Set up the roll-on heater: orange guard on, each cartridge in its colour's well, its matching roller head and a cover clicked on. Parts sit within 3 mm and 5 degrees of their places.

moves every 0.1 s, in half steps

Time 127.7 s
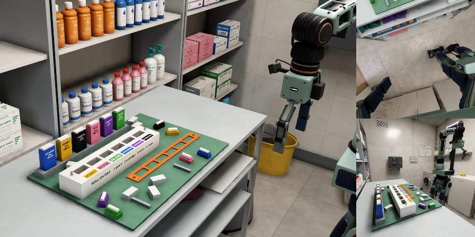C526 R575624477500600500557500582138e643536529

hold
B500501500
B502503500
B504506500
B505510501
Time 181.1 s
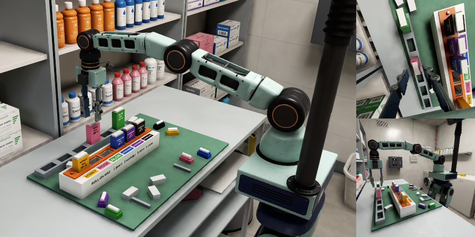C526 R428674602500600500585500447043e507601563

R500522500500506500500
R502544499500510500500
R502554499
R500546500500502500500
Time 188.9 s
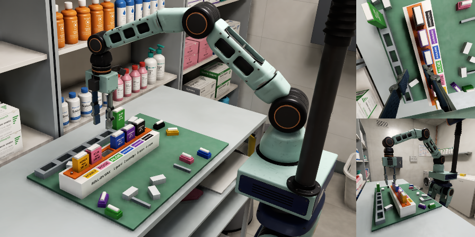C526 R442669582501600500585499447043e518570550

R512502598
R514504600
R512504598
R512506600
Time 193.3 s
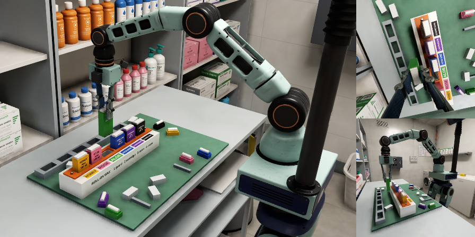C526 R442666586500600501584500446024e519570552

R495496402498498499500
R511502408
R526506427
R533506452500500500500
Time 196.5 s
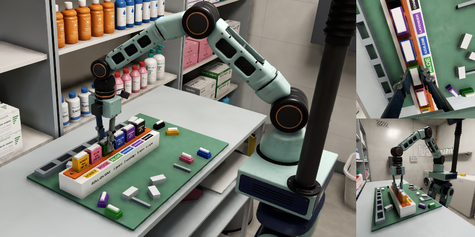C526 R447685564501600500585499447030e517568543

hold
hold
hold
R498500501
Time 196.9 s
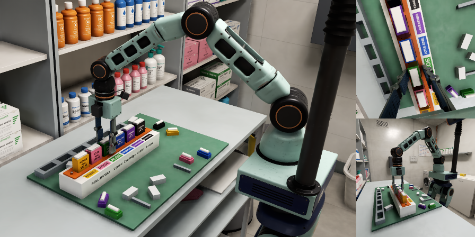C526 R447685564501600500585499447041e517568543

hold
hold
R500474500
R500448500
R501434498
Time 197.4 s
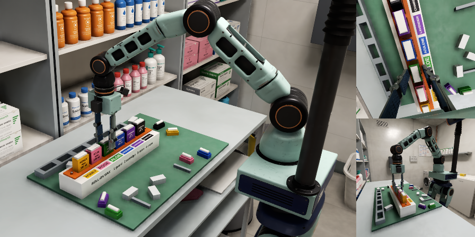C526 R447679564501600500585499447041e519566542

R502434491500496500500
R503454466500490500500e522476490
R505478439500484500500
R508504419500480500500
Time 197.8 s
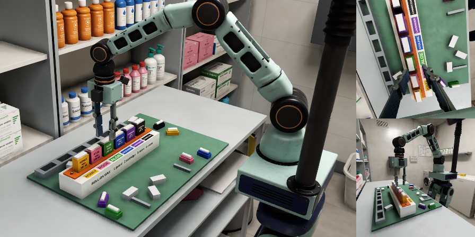C526 R447669557501600500588500453041e523560539

R507518409500476500500
R509528409500476500500
R508534411500476500500
R508540411500476500500
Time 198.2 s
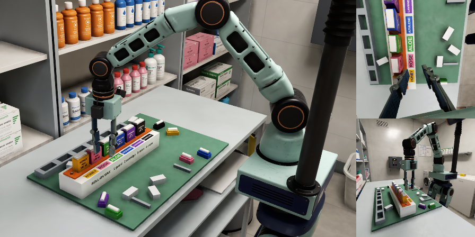C526 R449675537500600501595500470041e524559532

R508546413500476500500
R509552417498476501500
R507556426498476501500
R507554447500480500500
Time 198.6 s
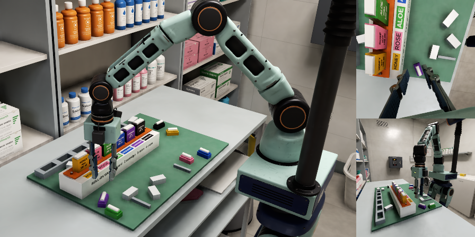C526 R451686519500600500599500488041e520562525

R504546468500486500500
R500526485
R501508496498498501500
R500500500
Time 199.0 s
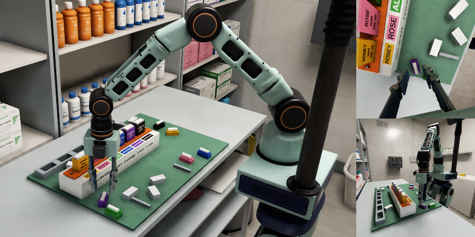C526 R452692515500600500600500495041e517565524

hold
R500502500
R498518501
R499534502
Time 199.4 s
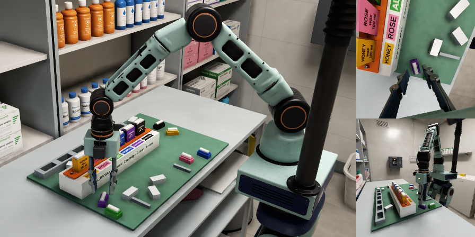C526 R452694515500600500600500495041e516566524

R499542502
R501538502
R500528500
R500518500
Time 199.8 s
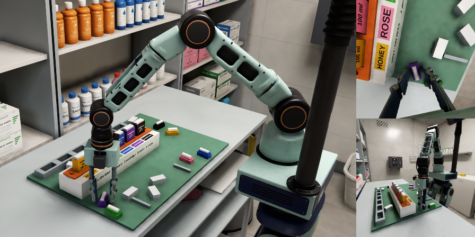C526 R451702515500600500600500495041e513570524

hold
hold
R500500500
R500500500500500500460
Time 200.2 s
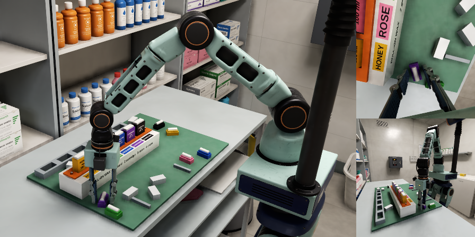C526 R451703515500600500600500495041e513570523

hold
hold
hold
hold
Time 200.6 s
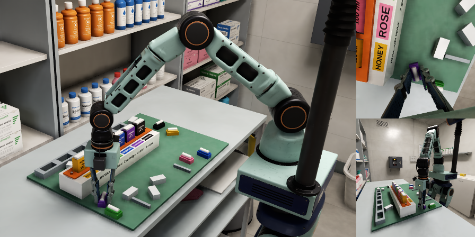C526 R451703515500600500600500495024e513570523

hold
hold
hold
R501474510500504500500
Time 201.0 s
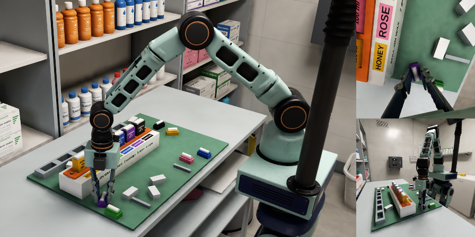C526 R452702515500600500600500494024e513570523

R504446522500508500500
R507432544500512500500
R511434563500516500500e536462534
R512438576500516500500
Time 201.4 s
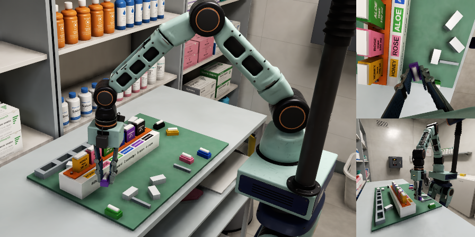C526 R453688526499600500599501484024e520562528

R513446581499516498500
R512454586499516498500
R513458588500516500500
R515460589500518500500
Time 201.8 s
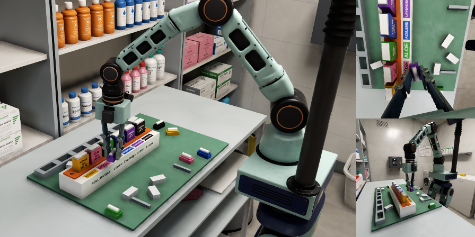C526 R456677545499600500596501472024e526557535

R516464591500518500500
R514468593500516500500
R514470593500516500500
R514474593500516500500
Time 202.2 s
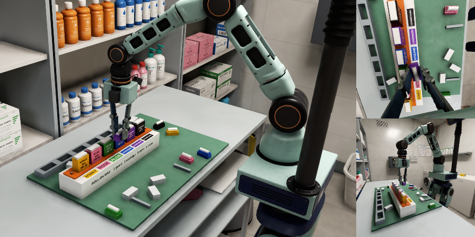C526 R459670566499600499592500460024e531555542

R517478595502516499500
R515486595500516500500
R514492593500516500500
R511508574500512500500
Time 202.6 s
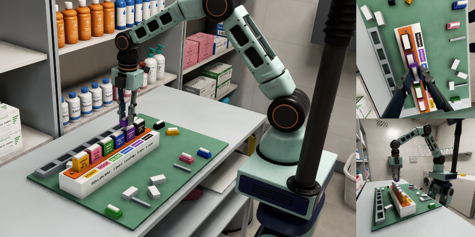C526 R462668586499600499586500449024e532556550

R508518547502510499500
R504514524
hold
hold
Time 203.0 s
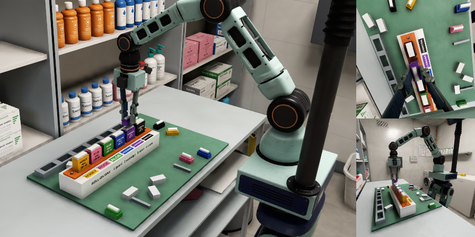C526 R463670591499600500584501446024e531558553

hold
R500508500
R500514500
R500518500
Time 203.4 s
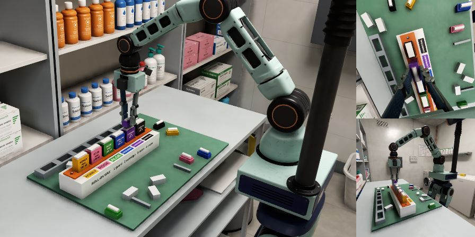C526 R463672591499600500585500447024e530559553

R500516500
R500520500
R500526500
R500536500
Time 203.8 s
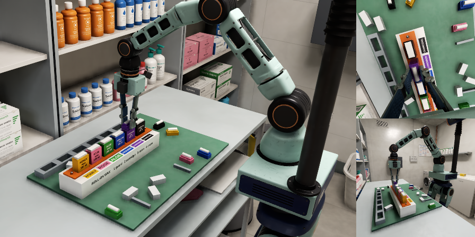C526 R463675591499600500585501447024e529560553

R500540500
R500538500
hold
hold
R502524499
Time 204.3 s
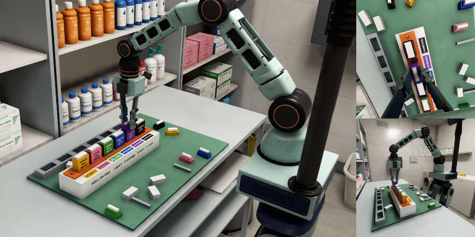C526 R463675591499600500584501447024e528561554

R502514499498500501517e504498509
R502510499e504500509
Re499502504
R500498500500500500500
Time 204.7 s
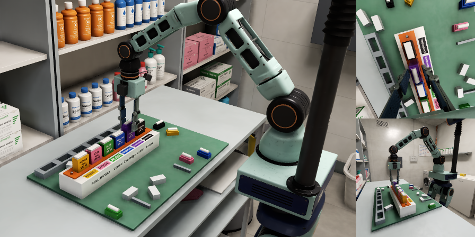C526 R463677591499600499584501446041e529561554

hold
hold
R501478502
R504458509
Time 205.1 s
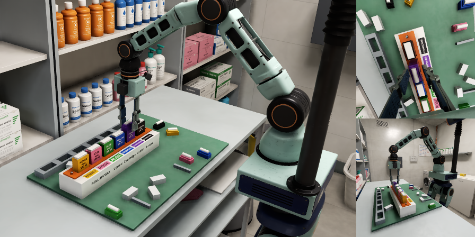C526 R463675591499600499584500446041e530560554

R515462533500502500500
R528480559500504500500
R537498579500504500500
R541510586500504500500
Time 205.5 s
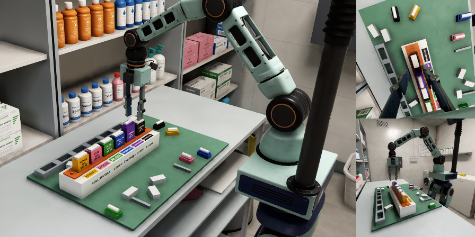C526 R469670602499600499583501445041e533559558

R540520589500506500500
R539526585
R541530586502504499500
R541532584502506499500
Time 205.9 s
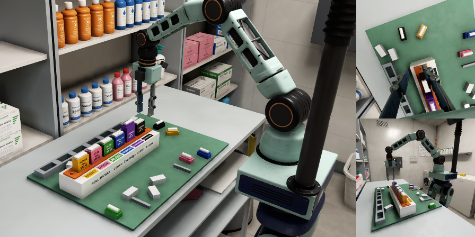C526 R478675621499600499581500442041e534564568

R538536583502506499500
R538540583500504500500
R537546579500504500500e510544555
R533550572502504499500
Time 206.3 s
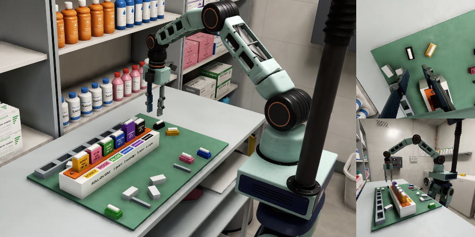C526 R485682637499600499579500439041e535573580

R524550554502504499500
R515544533502504501500
R508526516
hold
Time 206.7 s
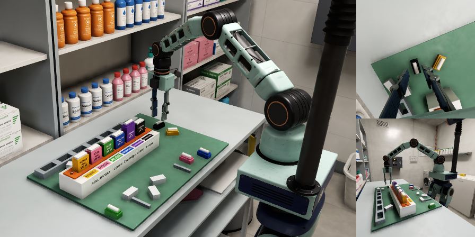C526 R490692648499600500578501437041e536580586

R500500500
hold
R500502500
R502518499
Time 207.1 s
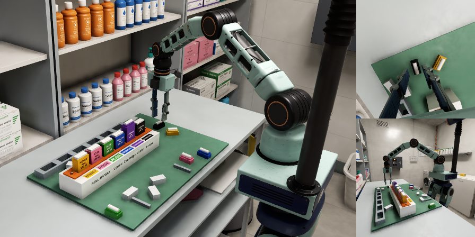C526 R490693648499600500578501437041e536580586

R502534499
R500540500
R500536500
R500528500
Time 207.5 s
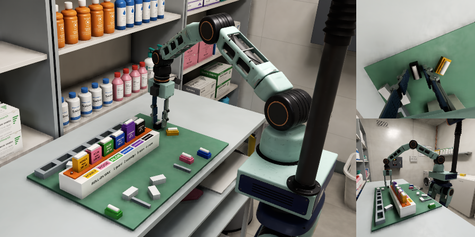C526 R490701648499600500578501437041e534584587

R500518500
R500508500
hold
R500500500500500500460
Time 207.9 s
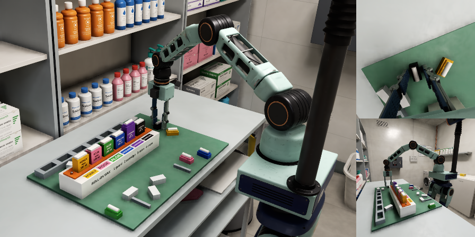C526 R490703648499600500578501437041e534585588

hold
hold
hold
hold
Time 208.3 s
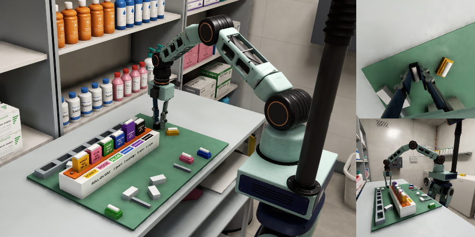C526 R490703648499600500578501437024e534586588

hold
hold
hold
R498474492500498500500
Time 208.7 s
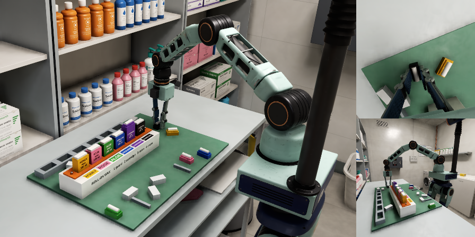C526 R490702648499600500578501437024e534586588

R493448481
R484434463500496500500
R477434446
R473436439499496498500
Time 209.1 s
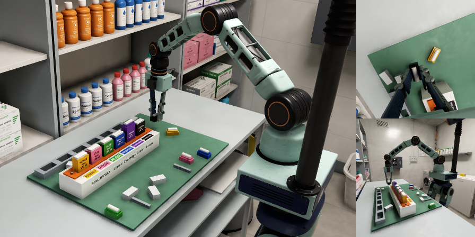C526 R486688639499600501579501439024e535575581

R472440435498494499500
R471442429498494499500
R470446427498494501500
R468450428500494500500
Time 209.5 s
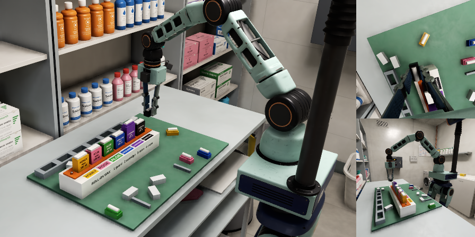C526 R480676623499600500582501443024e535565570

R466454424
R466462424498496499500
R468472428498494499500
R474492443
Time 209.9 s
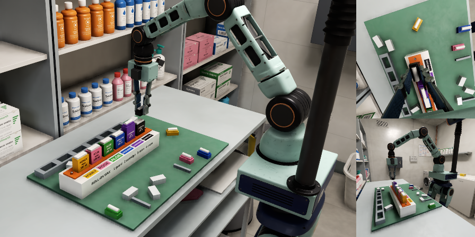C526 R473668607500600500584500446024e535558560

R483510461500498500500e497498490
R491512482
hold
hold
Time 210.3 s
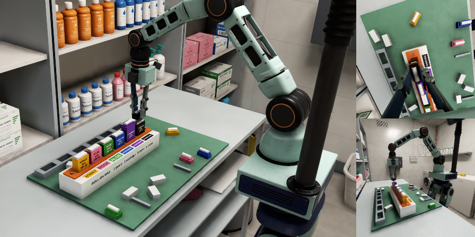C526 R471670604499600500584501446024e534558558

hold
R500510500
R500516500500498500500
R500518500
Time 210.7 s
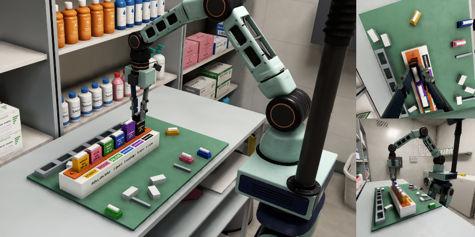C526 R471672604500600500585500447024e534559559

R498516501
R500520500
R500526500
R502536499
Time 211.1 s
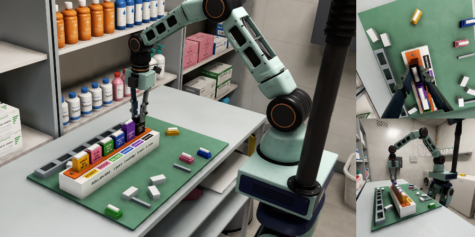C526 R471675604499600501585501447024e533560560

R499544498
R499542498
hold
R501538498498500499500
hold
R501534498
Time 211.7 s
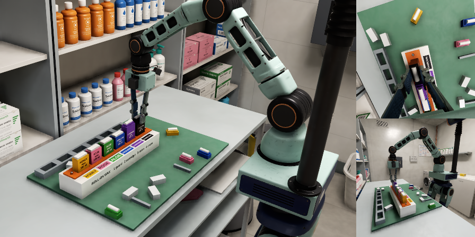C526 R471675604498600501585502447024e532560560

R501524498
R501514498498500499517
R501510498
hold
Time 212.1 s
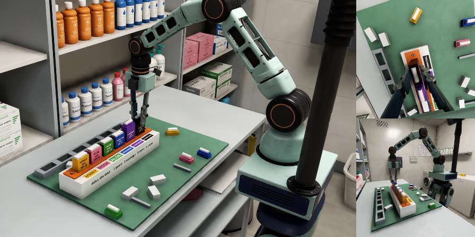C526 R471677604499600500585501447033e532560560

hold
R500498500
hold
hold
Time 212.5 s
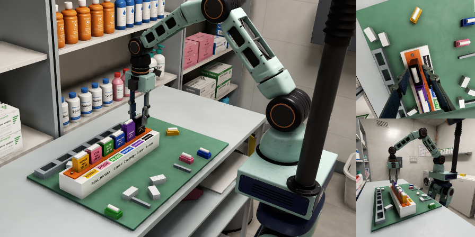C526 R471677604499600500585501447041e532560560

hold
R500474500
R501448502
R508446506500504500500
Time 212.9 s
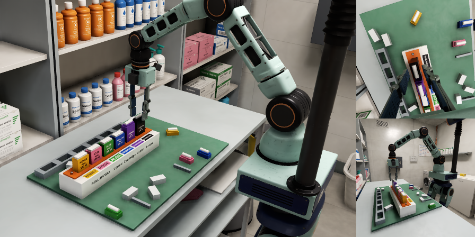C526 R472670604499600500585501447041e534558559

R516462514500512500500
R533494531499522498500
R547518544499528498500
R555534550500532500500
